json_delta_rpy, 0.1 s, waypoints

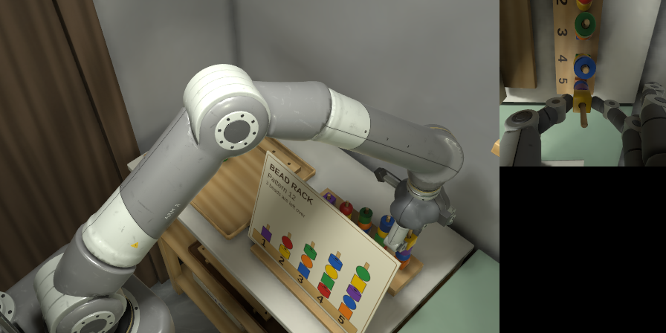R 625 -295 144, 5 -1 -100, 99 -12 5, 23, tips 0 -25 176, 30 101 174, 0 21 178, -30 95 176. Base. Camera -20 -485 1116, 45 45 -77, 67 -74 -5

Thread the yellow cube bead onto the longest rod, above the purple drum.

{"arm": {"position": {"x": 0.1, "y": 0.0, "z": 1.7}, "rotation": {"roll": -0.1, "pitch": 0.0, "yaw": -0.8}, "grip": 0.21, "thumb": {"thumb_x": 0.0, "thumb_y": -5.3, "thumb_z": 0.2}, "index": {"index_x": 0.0, "index_y": 1.3, "index_z": -0.2}, "middle": {"middle_x": 0.0, "middle_y": 5.2, "middle_z": 0.4}, "ring": {"ring_x": 0.0, "ring_y": -0.2, "ring_z": 0.1}}, "base": {"forward": 0.9, "left": 0.0, "turn_left": 0.0}}
